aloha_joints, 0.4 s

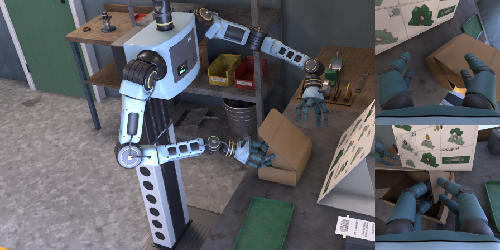R joints -11 31 -36 114 -30 -24 155, 467 -84 109, 86 38 -35, 31 -92 -23, 0, tips 18 -8 131, 19 6 131, -19 9 130, -19 -5 130. L joints 49 42 -59 72 104 -58 69, 565 150 135, 16 -70 -70, -53 -66 54, 100, tips 18 58 131, 19 -58 131, -19 -58 131, -19 58 131. Torso joints 843. Base. Camera 908 -1331 1160, -44 71 -55, 88 45 -13
[0.849, 0.738, -1.031, 1.261, 1.822, -1.017, 1.212, 0.90, 0.018, 0.058, 0.131, 0.019, -0.058, 0.131, -0.019, -0.058, 0.131, -0.019, 0.058, 0.131, -0.189, 0.544, -0.633, 1.982, -0.517, -0.422, 2.707, 0.00, 0.018, -0.008, 0.131, 0.019, 0.006, 0.131, -0.019, 0.009, 0.130, -0.019, -0.005, 0.130, 0.843, 0.000, 0.000, 0.000]

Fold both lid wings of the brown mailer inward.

[0.827, 0.479, -0.971, 0.935, 1.936, -1.075, 0.977, 0.89, 0.019, 0.058, 0.132, 0.019, -0.058, 0.131, -0.019, -0.058, 0.131, -0.019, 0.058, 0.131, -0.190, 0.543, -0.631, 1.979, -0.520, -0.411, 2.708, 0.00, 0.019, 0.006, 0.124, 0.018, -0.011, 0.123, -0.020, -0.003, 0.125, -0.019, 0.014, 0.118, 0.842, 0.000, 0.000, 0.000]
